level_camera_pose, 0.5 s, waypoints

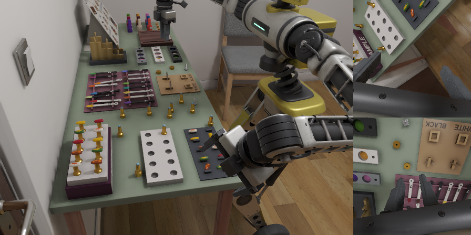R -48 453 1263, -1 100 0, 49 0 -87, 27. L 105 474 476, -30 83 47, 58 55 -60, 110. Base. Camera 636, 0 57 82, 100 -1 0
R488613566499600500549500413027 L526618369470583547558555440110 B500500500

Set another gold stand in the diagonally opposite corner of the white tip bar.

L502630380478587544565547440110
